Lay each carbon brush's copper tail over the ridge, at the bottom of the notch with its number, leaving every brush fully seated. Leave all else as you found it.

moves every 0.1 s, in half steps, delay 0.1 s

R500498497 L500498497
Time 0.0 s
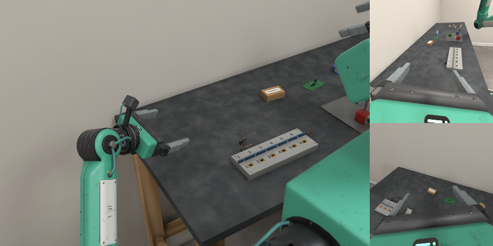C536 R599609496437548561559479578110e685660466 L479649443565535568563525427110e444697341

R500496497 L500500497
R500492497
R499488496e500490500 Le506496495
R499482496e497486500 Le508490491
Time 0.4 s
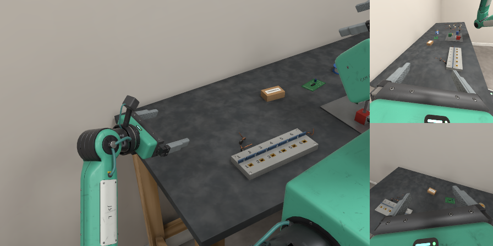C536 R599608496437548560559479578110e685659466 L479649443565535568563525427110e444697341

R500476497e497480500 Le508488488
R500472497e500476500 L500502497e510488487
R500468497e500470500 Le511486485
R500464497e500466500 Le513484484
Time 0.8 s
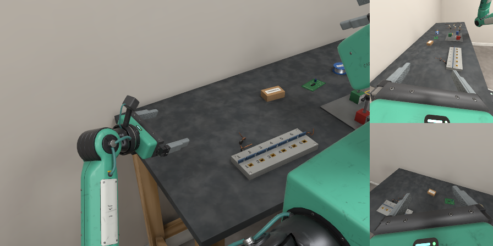C536 R599603496436548560559479578110e685655466 L479649443565535568563525427110e446694339

R500462497e500464500 Le514480483
R499458496e500460500 Le516478481
R499456496e500458500 Le514476480
R500456497e500456500 Le514476480
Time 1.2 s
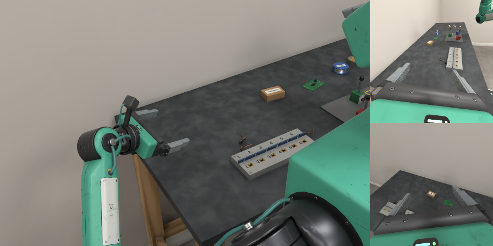C536 R599595496437548560559479578110e685647466 L479649443565535568563525427110e449690335

R500454497e502456499 L497500497e516476481
R500454497e500456500 Le517474483
R500456497e500458500 Le514472483
R499458496e500460500 Le515472484
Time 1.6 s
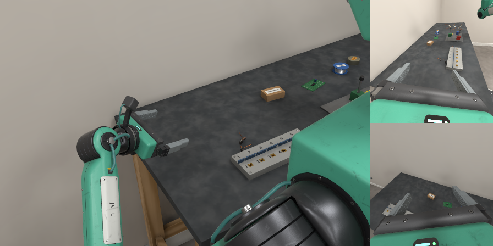C536 R599585496437548560559479578110e685637466 L479649443565535568563525427110e453685331

R499460496e500462500 Le514474486
R500462497e500464500 L500498497e512476487
R500464497e500468500 Le512478490
R500468497e500470500 Le511480491
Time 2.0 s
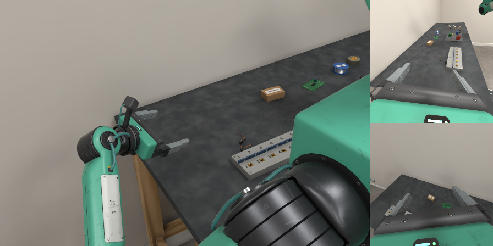C536 R599577496437548560559479578110e685629466 L479649443565534568563525427110e456679327

R500474497e500476500 Le508482494
R500480497e500482500 Le506486495
R499484496e500486500
R499490496 L500496497
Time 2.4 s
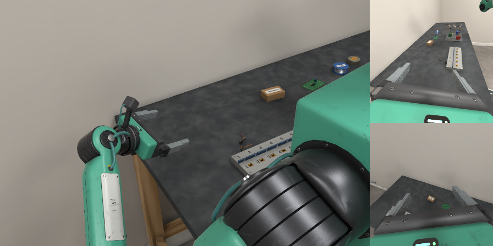C536 R599572496437548560559479578110e685623466 L479649443565534568563525427110e458675325

hold
R500496497
hold
hold
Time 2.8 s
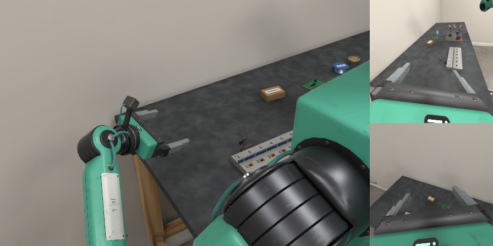C536 R599572496437548560559479578110e685622466 L479649443565535568563525427110e458675325

L528516505490520513460
L556532513481542527460
L565538518476552534460
L563538515476552534460
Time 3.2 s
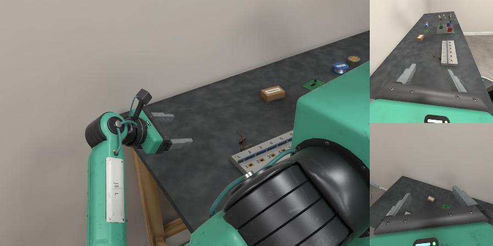C536 R599571496437548561559479578110e685622466 L487653445571549550544525414069e454671332

R502498496 L560538512481550537460
L559536513488550539475e503462600
L557534515490550540500e513462602
L555534516490550540500e513454599
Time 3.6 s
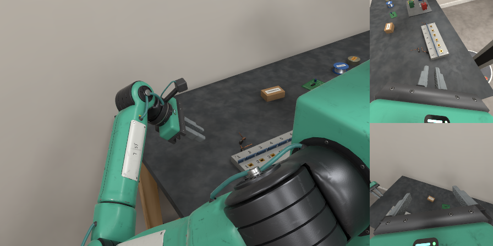C536 R599572496437548561559479578110e685622466 L500662449567573516502519402016e451662354

L554534517495550541500e504438591
L552534521502550540500e498428584
L549534521507550539500e507430583
L548532522508550540500e527444582
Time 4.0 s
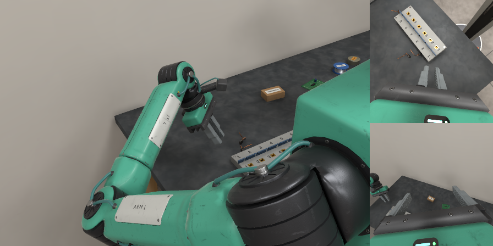C536 R599572496437548561559479578110e685622466 L511670454543590493461511408016e452650373

L550530525512550539500
L552530527517550535500
L550530528520548533500
L545526528519544531500
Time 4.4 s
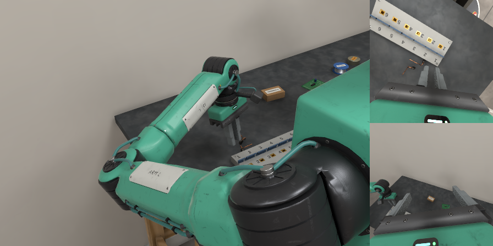C536 R599572496437548560559479578110e685622466 L522678460513599491428503430016e460640389

L528516518513528521500
L511504504506512508500
L500500497
hold
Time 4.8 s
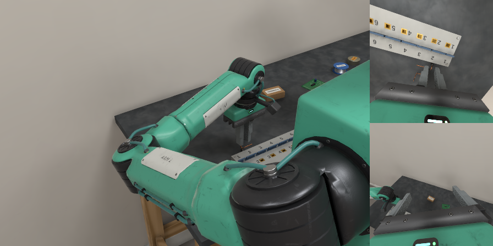C536 R599572496437548560559479578110e685622466 L527681463499600497417498444016e466636396

hold
hold
hold
hold
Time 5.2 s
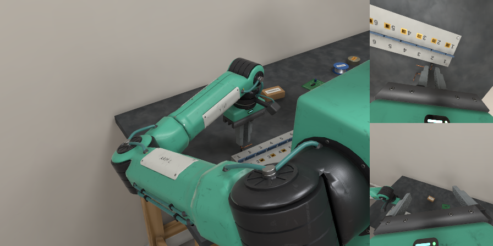C536 R599572496437548560559479578110e685622466 L527681463499600498417498444016e465636396

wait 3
L499496496
hold
L499496496
hold
hold
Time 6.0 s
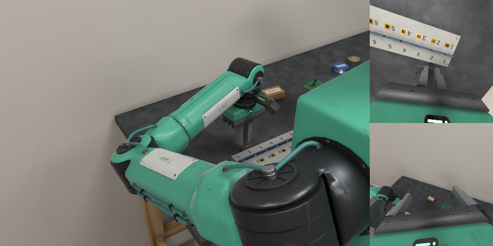C536 R599572496437548560559479578110e685622466 L527681463499600497417498444016e465636396

L499514498502506499500
L499530498503512500500
L497532497503510500500
L497522497
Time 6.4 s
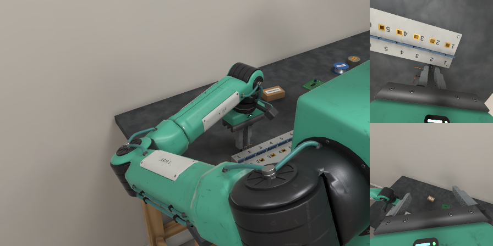C536 R599572496437548560559479578110e685622466 L527685463499600498414499449016e465637395

L499514498
L500510497
hold
L500500497
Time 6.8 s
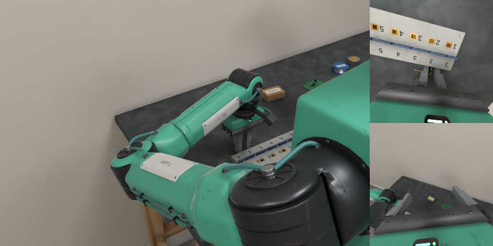C536 R599572496437548560559479578110e685622466 L527688463499600499414499449016e465639394

L500498497500500500494
hold
L500498497500500500497
hold
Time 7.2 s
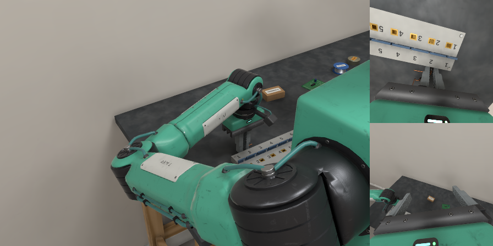C536 R599572496437548560559479578110e685622466 L527688463499600499414499449007e465639394

L500498497500500500497
hold
hold
hold
L499474498e501498502
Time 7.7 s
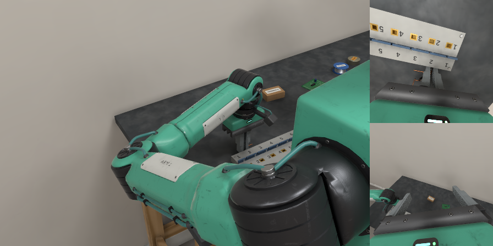C536 R599572496437548560559479578110e685622466 L527688463499600499414499449007e465639394

L500452497500498500500
L502452496503488500500
L502464493503476503500
L502478493504460505500
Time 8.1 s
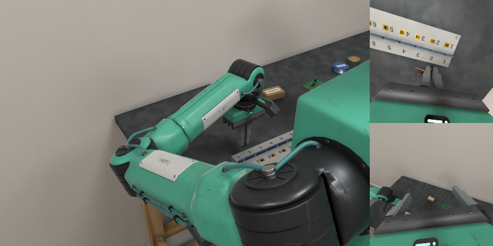C536 R599572496437548560559479578110e685622466 L527681463499600500417499444007e465637395

L505488493505446506500e505494506
L505496490505438506500e501488507
L504496492505438506500e499478511
L504498489505438506500e499478511
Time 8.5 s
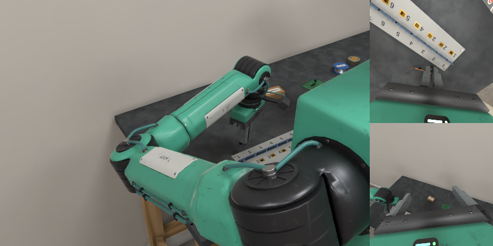C536 R599572496437548560559479578110e685622466 L528678461494600502446498416007e465636396

L504496489505438506500e502476514
L505498488502440509500e506474516
L505498488499440508500e508464522
L505498488499438508500e508458522
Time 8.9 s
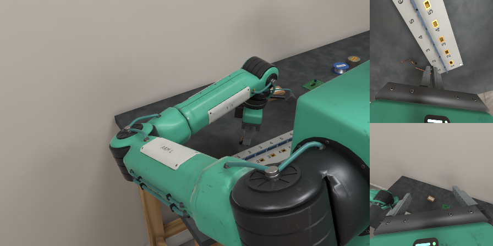C536 R599571496437548560559479578110e685622466 L529678460488599500489499401007e465630399

L505498488499438508500e511468519
L505496488499438508500e513470518
L505498485499438508500e513470518
L507496486498440507500e511462519
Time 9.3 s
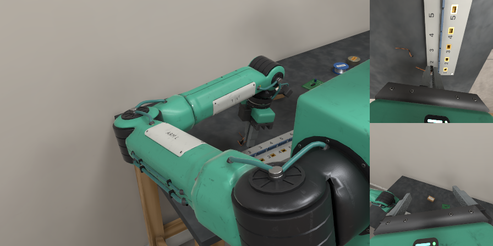C536 R599572496437548560559479578110e685622466 L530678457483598492535499406007e467623403

L507498486495438507500e513478515
L507496486492438506500e513482512
L508498485492438506500e511482509
L508498485494440505500
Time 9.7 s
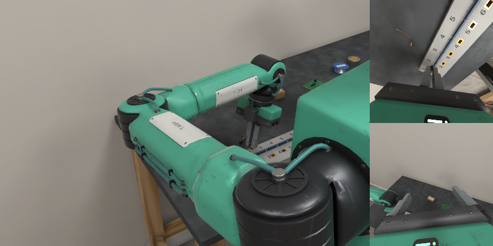C536 R599571496437548560559479578110e685622466 L532678455484597480573499432007e469617406

L508498485494440505500
L508498485493438504500e504492505
L511498485491438502500e501488504
L511496485491438502500e495502497
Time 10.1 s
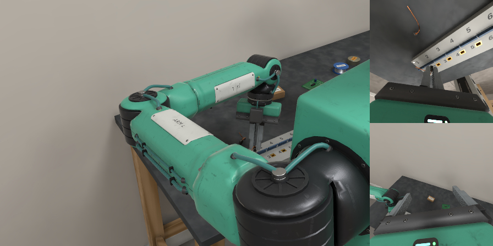C536 R599571496437548560559479578110e685622466 L534678452492595469596499472007e470616407

L511498485490438501500
L511498488490438498500
L512498490490440498500
L511500491492442499500
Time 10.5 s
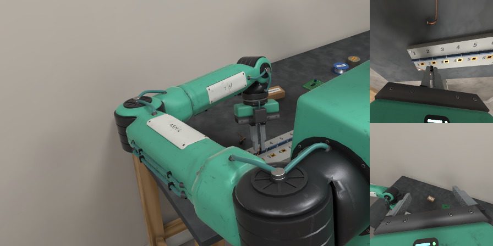C536 R599572496437548560559479578110e685622466 L537678450508592462598499518007e468618405

L511502491492448499500
L506510492494468500500
L502514496
L502512496
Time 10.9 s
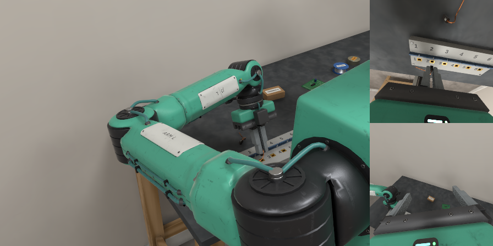C536 R599571496437548560559479578110e685622466 L538680449520590462589500547007e464622402

L500506497
L500502497
hold
hold
hold
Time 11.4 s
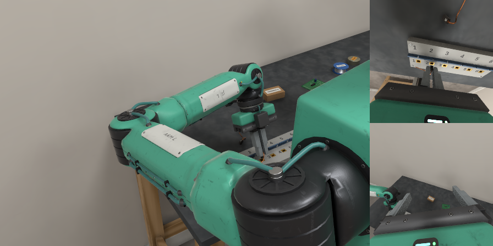C536 R599572496437548560559479578110e685622466 L539681449519590462589500546007e465623402

hold
L499502498
L499506498
L499508498501500502500
L500506497
L500504497
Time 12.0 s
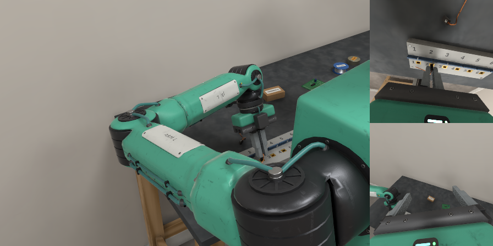C536 R599572496437548560559479578110e685622466 L539682449519591462589501546007e465623402

L499504496
L497506497
L499506498
L500506497
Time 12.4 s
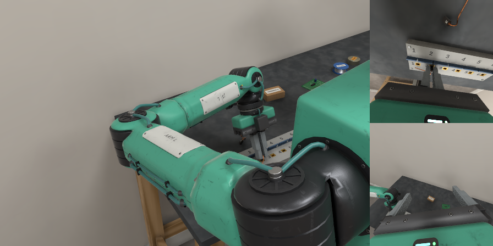C536 R599572496437548560559479578110e685622466 L539684449519591462589501546007e465624401

L500506497
hold
hold
L500500497500500500508
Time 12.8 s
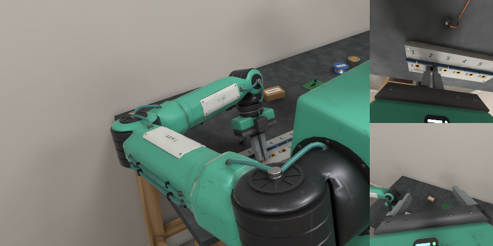C536 R599571496437548560559479578110e685622466 L539685449519591462589501546007e465625401

hold
L500500497
hold
hold
hold
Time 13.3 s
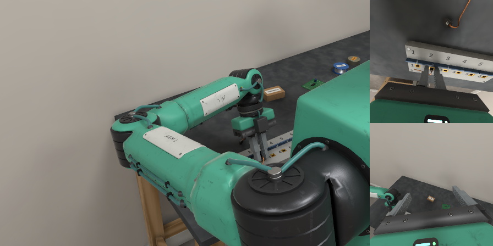C536 R599572496437548560559479578110e685622466 L538685449519591462589501546014e465625401

L500482497
L500468497503496500500
L499472496507478505500
L499486493509460508500
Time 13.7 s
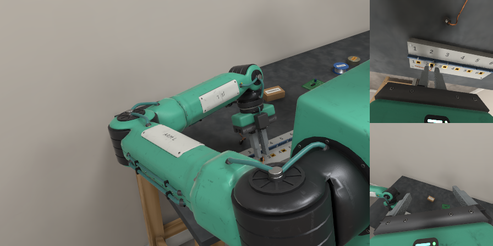C536 R599572496436548560559479578110e685622466 L539681449519591464587501549015e464623401

L498494491513450510500
L496498493515446511500
L495500491513444512500
L497500490509444513500
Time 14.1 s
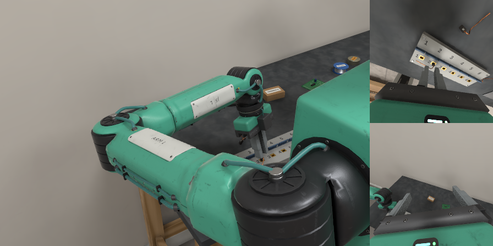C536 R599571496436548560559479578110e685622466 L538681448522596481563501578015e457622397

L497500490507444515500
L494498490509444516500
L492498488507444518500
L494498487504444517500
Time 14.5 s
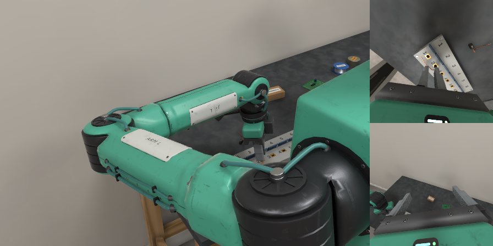C536 R599572496436548560559479578110e685622466 L537681446515599496525500597015e454620394

L494500487500446518500
L494500487499446517500
L493498485499446517500
L493498485497452515500e515512508
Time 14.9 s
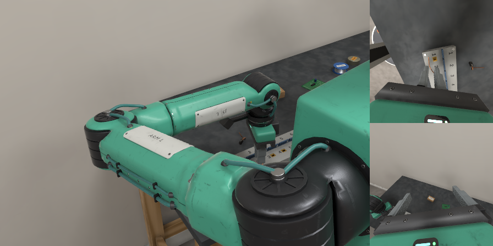C536 R599572496437548560559479578110e685622466 L536681444503600500484500599015e455619395

L495498488498468510500e514536498
L499500493498486504500e513552491
L499500496
hold
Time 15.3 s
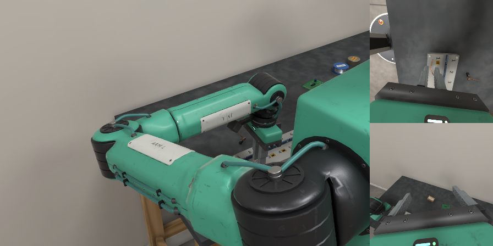C536 R599572496437548560559479578110e685622466 L535681442497600498465500594015e457625395

hold
hold
hold
L499510498500508500500
L499520498500516500500
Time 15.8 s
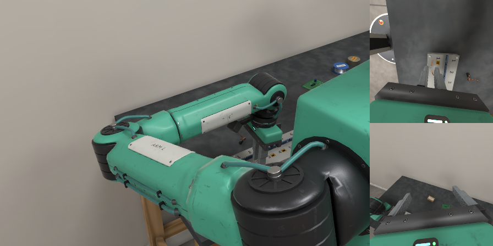C536 R599572496437548560559479578110e685622466 L535681442496600498466500594015e457626395

L500522497500512500500
L500518497
L499510496
L499504496
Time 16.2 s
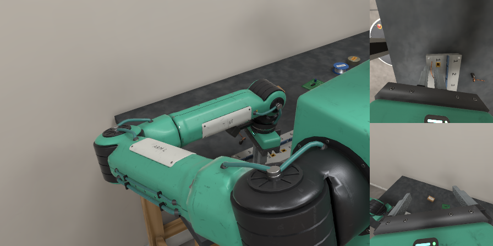C536 R599572496437548560559479578110e685622466 L535686442496600498473501596015e458627394

hold
hold
L499498498500502500497
L499498498500502500496
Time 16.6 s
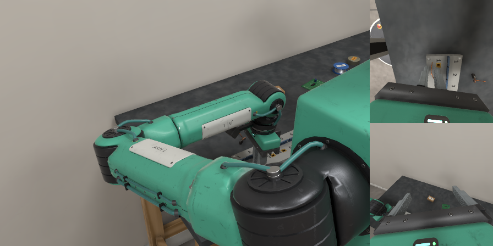C536 R599572496437548560559479578110e685622466 L535686442496600498473501596014e458628394

L500498497502500499497
hold
L500500497500500500497
hold
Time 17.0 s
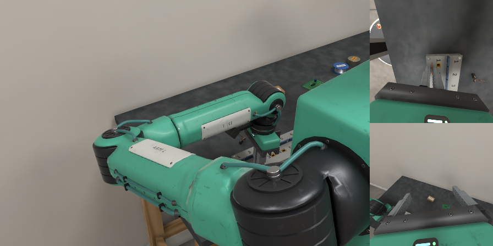C536 R599572496437548560559479578110e685622466 L535686442497600499473500596001e457628394

hold
hold
L491492502500518506500
L483484504499536511500
L482482507500544513500
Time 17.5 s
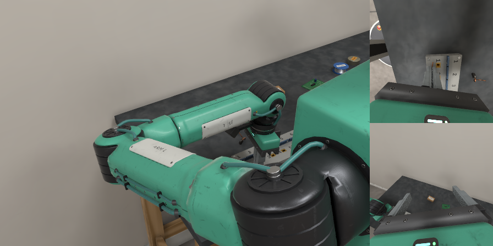C536 R599572496437548560559479578110e685622466 L534686442495600498478500598001e458627395

L484484509500544513500
L482488513500544513500
L483494514501544510500
L487496519502544506500
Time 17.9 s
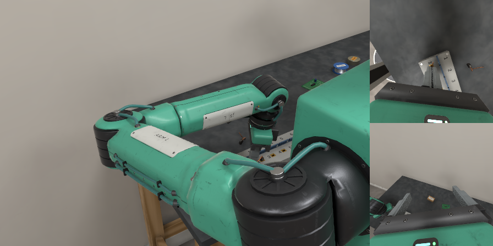C536 R599572496437548560559479578110e685622466 L530683445485599501511500599001e458620398

L491496521503546503500
L494496521501546502500
L498498523500546500500
L505498525500546500500
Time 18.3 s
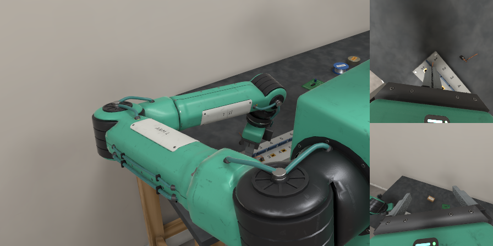C536 R599572496437548560559479578110e685622466 L528682450484598507544500590001e458616399

L509498523500546500500
L513498521502544499500
L513498518502544499500
L516498515500544500500
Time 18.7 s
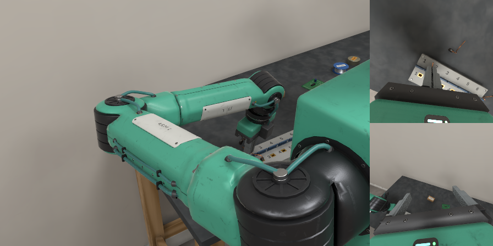C536 R599572496437548560559479578110e685622466 L530682455488598512571501570001e459613400

L518498511500540500500
L514498507502526499500
hold
L502498499500502500500
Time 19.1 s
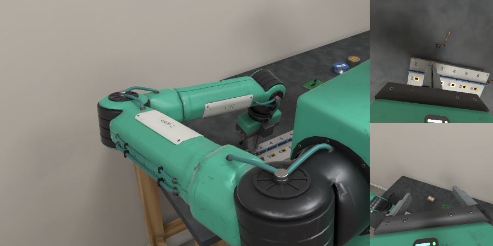C536 R599572496437548560559479578110e685622466 L533683458492599515588500548001e460612401

hold
L499498498
hold
hold
hold
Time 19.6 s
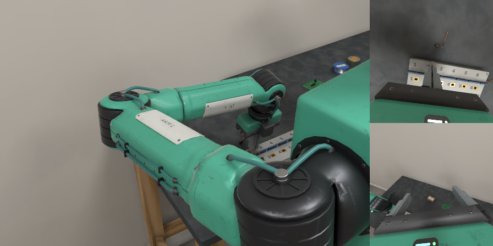C536 R599572496437548560559479578110e685622466 L534683459492599515588500547001e460612402

L499500496499500498500
L499504496495502497500
L499506498492502496500
L499504498492500496500
L500504497493500495500
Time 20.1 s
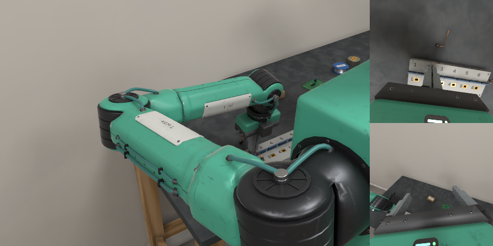C536 R599572496437548560559479578110e685622466 L533684458494599511589501546001e460613401

L500504497493500495500
L500506497
L499506498497500500500
L497506497
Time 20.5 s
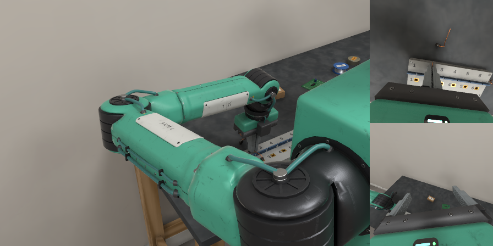C536 R599572496437548560559479578110e685622466 L533685458496600507589500546001e461614401

L499504496500500500513
L500502497
hold
hold
